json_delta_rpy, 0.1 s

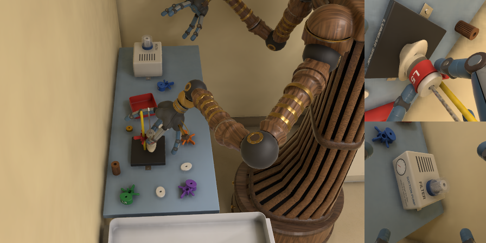R 646 -328 199, 63 59 -50, 73 -66 16, 195, tips 0 -110 179, 109 0 179, 0 109 179, -109 0 179. L 674 324 101, 60 11 -79, 4 98 17, 45, tips 0 33 178, 116 0 177, 0 -32 179, -116 0 177. Base. Camera 413 1451 1328, 9 -70 -71, -99 -12 0

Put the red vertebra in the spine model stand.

{"left": {"position": {"x": -0.1, "y": -0.1, "z": -2.3}, "grip": 0.16, "thumb": {"thumb_x": 0.0, "thumb_y": 4.1, "thumb_z": 2.6}, "middle": {"middle_x": 0.1, "middle_y": -6.9, "middle_z": 3.2}}}
